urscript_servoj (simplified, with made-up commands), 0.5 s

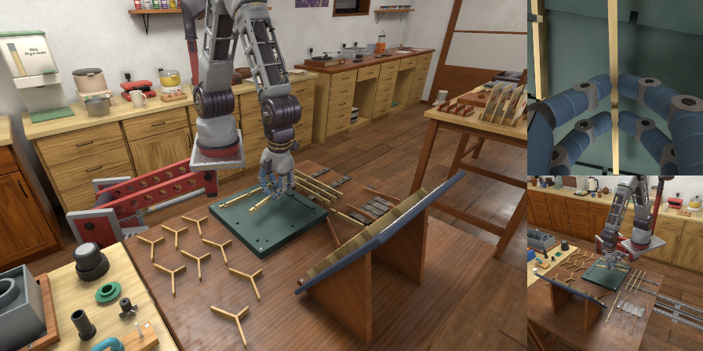R joints 66 25 123 1 39 -19, 469 -384 870, -4 11 -99, 67 -74 -11, 1, tips 19 -8 146, 18 8 146, -18 8 146, -18 -9 146. Torso joints 368. Base. Camera 356 -1079 1335, 10 86 -50, 99 -13 -2
servoj([1.1567, 0.4351, 2.1412, 0.0164, 0.6823, -0.3324])
rq_move(254)
set_thumb([0.019, -0.008, 0.146])
set_index([0.018, 0.008, 0.146])
set_middle([-0.018, 0.008, 0.146])
set_ring([-0.018, -0.009, 0.146])
set_torso([0.368])
set_base([0.000, 0.000, 0.0000])

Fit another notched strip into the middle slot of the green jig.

servoj([1.2217, 0.4994, 2.1193, -0.0165, 0.6504, -0.2004])
set_thumb([0.019, 0.004, 0.140])
set_index([0.018, -0.010, 0.137])
set_middle([-0.018, -0.012, 0.136])
set_ring([-0.018, 0.011, 0.136])
set_base([0.000, 0.000, 0.0002])
